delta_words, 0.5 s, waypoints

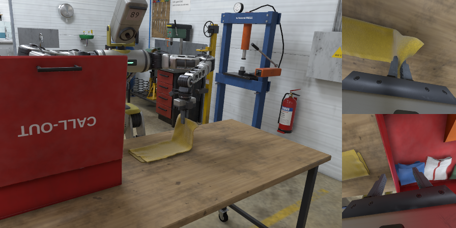R -294 390 1075, 1 100 0, -79 0 -62, 71. L 91 438 1362, 4 100 3, 79 -5 62, 8. Base. Camera 573, 1 28 96, 100 -5 0

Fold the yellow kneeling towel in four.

R right 0 L left 57 up 14 near 45 tipaway 1 tipright 1 close 4 B500500500
